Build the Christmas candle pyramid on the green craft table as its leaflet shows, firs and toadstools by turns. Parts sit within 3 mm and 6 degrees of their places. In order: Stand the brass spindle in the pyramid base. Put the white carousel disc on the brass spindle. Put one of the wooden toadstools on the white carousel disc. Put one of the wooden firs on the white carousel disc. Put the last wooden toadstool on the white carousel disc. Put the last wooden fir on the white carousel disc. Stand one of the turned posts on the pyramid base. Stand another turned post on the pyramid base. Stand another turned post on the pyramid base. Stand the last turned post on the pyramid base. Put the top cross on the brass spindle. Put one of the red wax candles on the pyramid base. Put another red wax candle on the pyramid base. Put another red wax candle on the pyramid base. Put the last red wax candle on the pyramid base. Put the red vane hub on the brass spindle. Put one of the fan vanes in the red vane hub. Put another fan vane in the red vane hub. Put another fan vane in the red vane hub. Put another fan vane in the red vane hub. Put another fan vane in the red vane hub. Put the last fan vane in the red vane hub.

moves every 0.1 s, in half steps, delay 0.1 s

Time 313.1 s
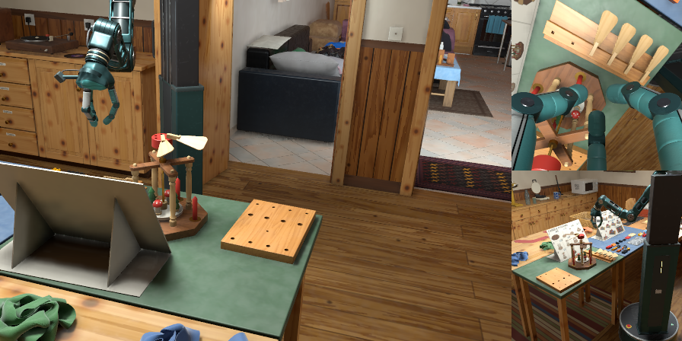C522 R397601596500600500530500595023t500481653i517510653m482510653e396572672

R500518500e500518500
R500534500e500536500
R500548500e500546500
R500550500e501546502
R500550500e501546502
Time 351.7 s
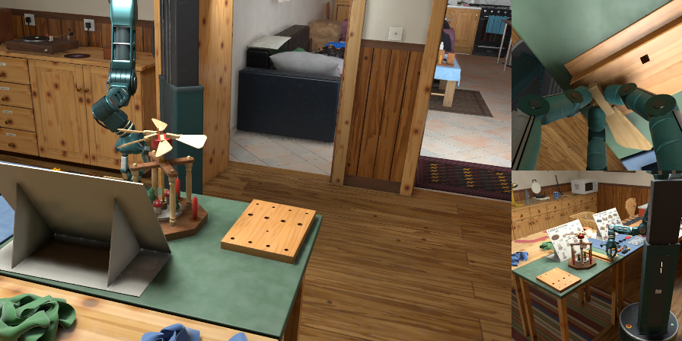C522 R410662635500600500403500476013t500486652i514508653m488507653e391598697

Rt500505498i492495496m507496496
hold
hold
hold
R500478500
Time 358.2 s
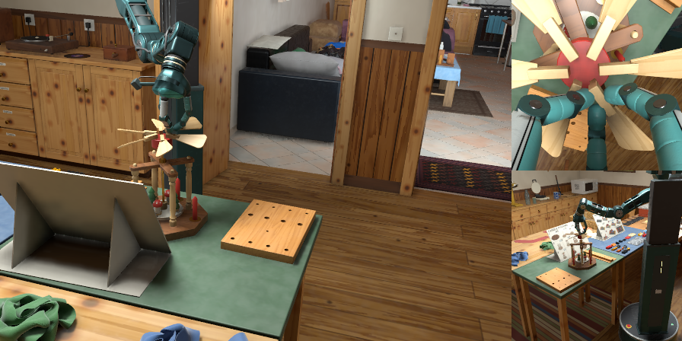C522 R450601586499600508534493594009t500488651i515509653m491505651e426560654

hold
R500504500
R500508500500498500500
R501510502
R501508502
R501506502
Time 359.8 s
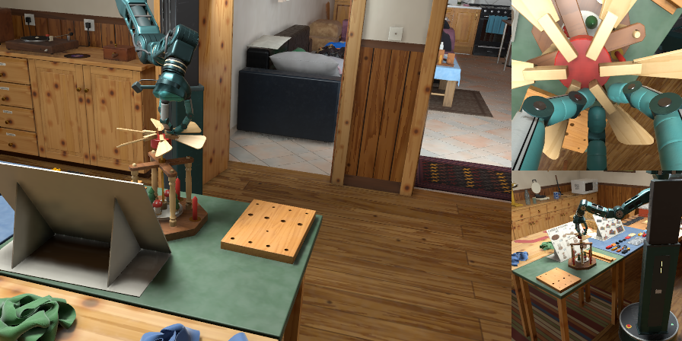C522 R451603586499600508533493594015t500488653i519511653m489507650e426560654

Ri502501500
Rt500499499
Rt500500499
hold
Rt500501500
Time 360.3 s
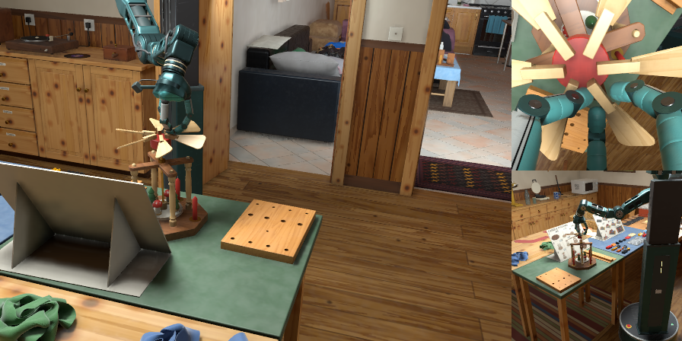C522 R451603586499600508533493594017t500487652i521512653m488507650e426560654

Rt500502500
Rt500492501i496498499m494503502
R503498503t500490501
R508492505t500490500
R508480504t500495500
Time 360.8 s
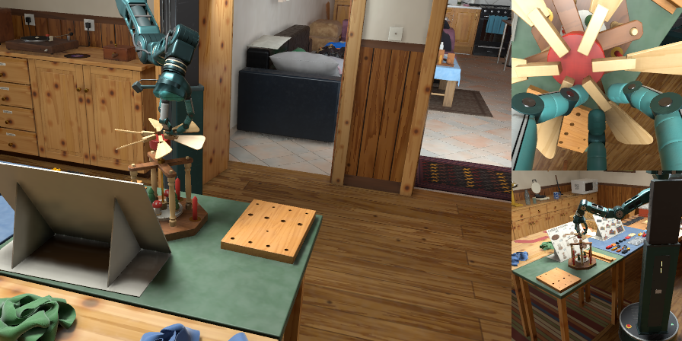C522 R451602587499600508533493594024t500479652i518510653m484510652e427560654

R502470499499498498500
R498476488495496498500t500501500
R493488477490494497500t500502500
R493498475489494500500t500503500
R493506481491496499500
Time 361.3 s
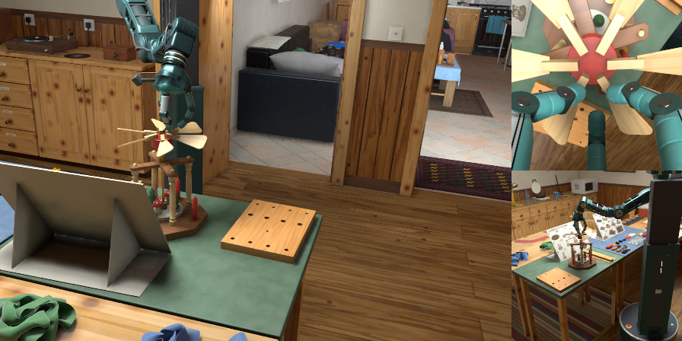C522 R451598583500600502529498596024t500479652i517510652m483510652e426560654

R497512491
R499512498
R500510500
R500510500
hold
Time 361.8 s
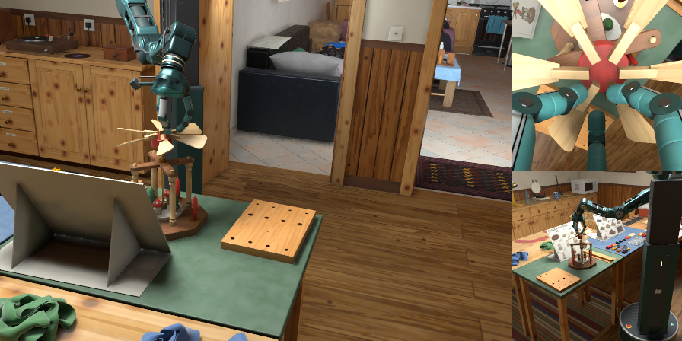C522 R450601581500600500529500596023t500480652i517510652m483510652e425561654

hold
hold
R494490502
R488478502500504500500
R476480505500508500500
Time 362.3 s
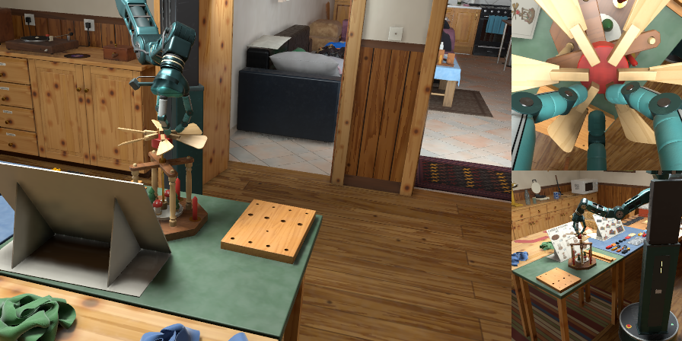C522 R449599582500600500530500595023t500480652i517510652m483510652e425561654

R466492506498510501500
R462504508498510501500
R470506507500508500500
R484508504
R494512500500502500500
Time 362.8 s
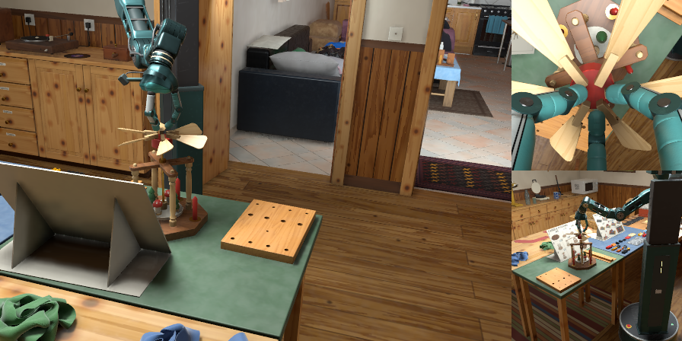C522 R442599583500600500536500593023t500480652i517510652m483510652e421565655

R500512500
R500510500
R500506500
hold
hold
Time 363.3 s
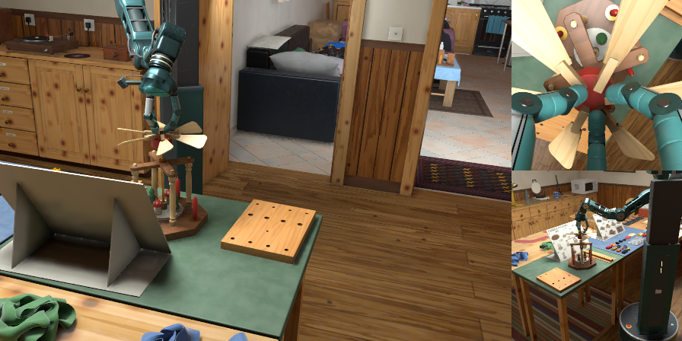C522 R442601583500600499537501593022t500481652i517510652m483510652e421566656

Rt500499500
R500500500t500496500i503502500m497502500
R500486500t500489500i508504500m491505500
R498468501t500482500i512507500m484509500
R489456506498502501500t500484500i514508500m485508500
R477460513496504501500t500492500m491505500
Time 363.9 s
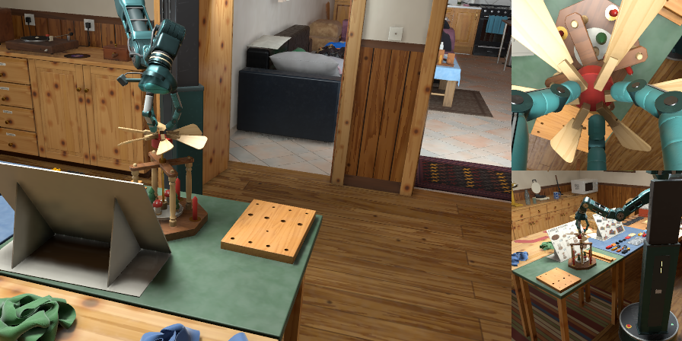C522 R442596583500600499537501593047t500466652i526515652m472516652e421565655

R456466525494506502500
R434470535493510503500
R420472543490512502500
R414474545492514501500
R411476546493514503500
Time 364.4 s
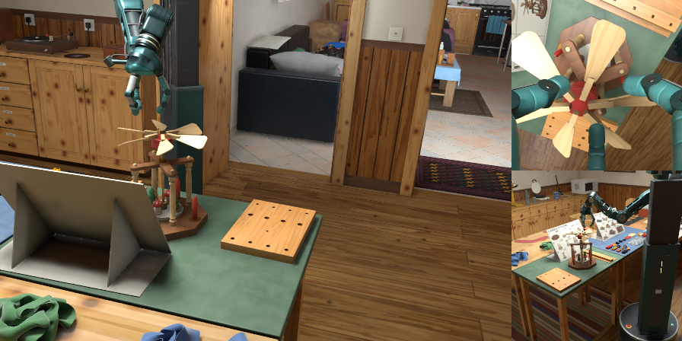C522 R427588591499600492544508589061t500461652i533519652m467519652e414574660

R413478547493514503500
R417480546493512503500
R425482539494512502500
R441486531496510501500
R459490522496506501500
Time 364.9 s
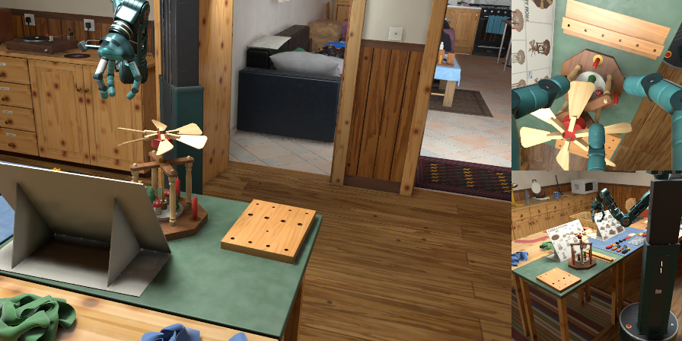C522 R406582602496599485554515583061t500461652i534519652m466519652e406581664

R480496510
hold
R500500500
R500498500500502500500
hold
